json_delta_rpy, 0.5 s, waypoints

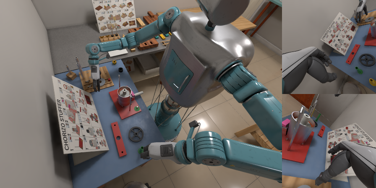R 546 -217 117, 1 4 -100, 36 93 5, 92, tips 15 -8 124, 21 97 127, 4 101 125. L 449 330 301, 0 0 -100, -90 43 0, 35, tips 15 -22 124, 21 -72 125, 4 -72 125. Base. Camera 583 363 840, -31 -47 -83, -90 42 10

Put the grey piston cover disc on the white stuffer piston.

{"right": {"position": {"x": -20.6, "y": -93.9, "z": -51.2}, "rotation": {"roll": -2.7, "pitch": 0.3, "yaw": 4.7}, "thumb": {"thumb_x": 0.1, "thumb_y": 0.3, "thumb_z": -0.3}, "index": {"index_x": 0.2, "index_y": 4.2, "index_z": -1.6}, "middle": {"middle_x": 0.0, "middle_y": -0.7, "middle_z": 0.4}}, "left": {"position": {"x": -0.1, "y": -0.3, "z": 0.2}, "thumb": {"thumb_x": 0.1, "thumb_y": 0.1, "thumb_z": 0.0}, "middle": {"middle_x": 0.0, "middle_y": 0.8, "middle_z": 0.0}}, "base": {"forward": 0.0, "left": -0.1, "turn_left": 0.0}}
